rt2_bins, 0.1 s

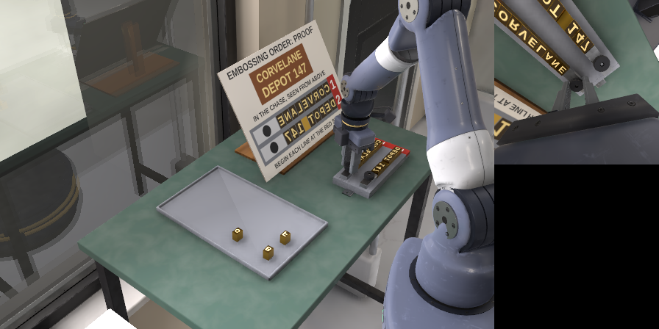R 308 -347 48, 0 0 -100, -67 74 0, 25. Base. Camera 212 780 874, 25 -76 -60, -95 -30 -2

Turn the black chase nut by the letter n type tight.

0 128 128 127 128 128 84 211 128 128 128
